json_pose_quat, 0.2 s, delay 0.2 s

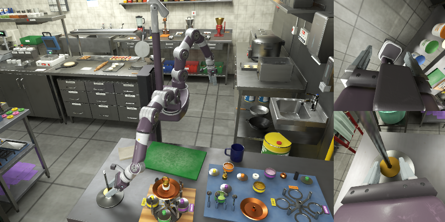R -197 -716 52, -73 -22 -64, -29 96 0, 53. L 317 387 234, 19 -10 -98, 32 -93 16, 94. Base. Camera 334 -1521 1041, -19 85 -50, 98 20 -5
{"right": {"position": [-0.197, -0.716, 0.052], "rotation": [0.418, 0.133, -0.897, 0.062], "gripper": 0.053}, "left": {"position": [0.317, 0.387, 0.234], "rotation": [0.068, 0.979, 0.171, 0.083], "gripper": 0.094}, "base": [0.000, 0.000, 0.000]}

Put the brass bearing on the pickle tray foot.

{"right": {"position": [-0.197, -0.716, 0.047], "gripper": 0.066}}
